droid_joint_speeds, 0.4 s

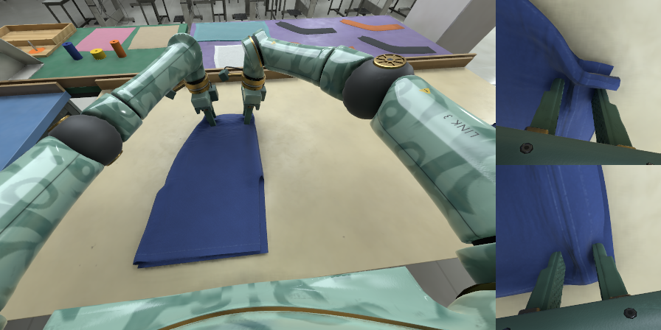R joints 102 5 -99 44 -106 93 -80, 659 -49 17, -2 14 -99, 100 0 -2, 31. L joints 87 6 -61 49 103 -114 -15, 661 72 18, 0 -13 -99, 100 0 0, 31. Torso joints 202. Base. Head -6 57. Camera 197 -7 421, 54 -5 -84, -10 -99 0

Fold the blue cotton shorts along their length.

[0.01, 0.06, 0.00, 0.13, -0.02, -0.03, 0.09, 0.81, -0.02, 0.05, -0.01, 0.11, 0.02, -0.02, 0.07, 0.81, 0.000, 0.000, 0.000, 0.000, 0.00, 0.00]
